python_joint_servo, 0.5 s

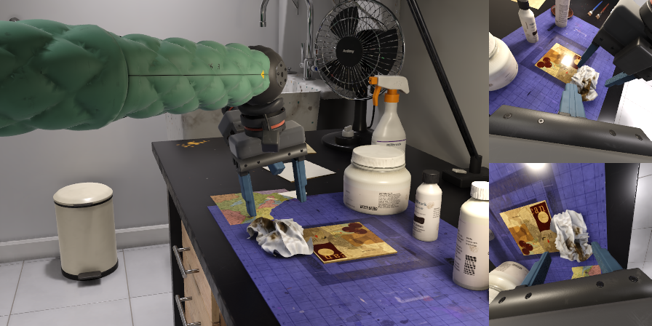R joints 89 22 -95 67 85 -75 -45, 1010 -70 838, 17 5 -98, -98 -2 -17, 76. L joints 82 27 -87 67 -64 45 -44, 1040 19 868, 27 -71 -64, -93 -36 0, 0. Torso joints 567. Camera 743 -851 1144, 25 93 -28, 96 -27 -1
right.servo_j([1.551, 0.379, -1.662, 1.172, 1.490, -1.310, -0.780])
right.gripper.move(0.076)
left.servo_j([1.434, 0.475, -1.526, 1.167, -1.120, 0.779, -0.766])
left.gripper.move(0.000)
torso.move(0.567)

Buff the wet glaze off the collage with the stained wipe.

right.servo_j([1.519, 0.363, -1.662, 1.143, 1.477, -1.296, -0.791])
